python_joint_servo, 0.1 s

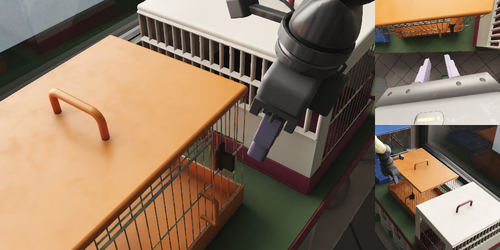R joints -1 45 3 95 -3 25 4, 646 31 951, 26 3 -97, 2 -100 -2, 35. Torso joints 719. Camera 528 385 1297, 40 -63 -66, -87 -50 -5
arm.servo_j([-0.011, 0.779, 0.054, 1.660, -0.051, 0.443, 0.073])
arm.gripper.move(0.035)
torso.move(0.719)

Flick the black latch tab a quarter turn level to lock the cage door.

arm.servo_j([0.016, 0.789, 0.061, 1.810, -0.056, 0.121, 0.058])
arm.gripper.move(0.036)
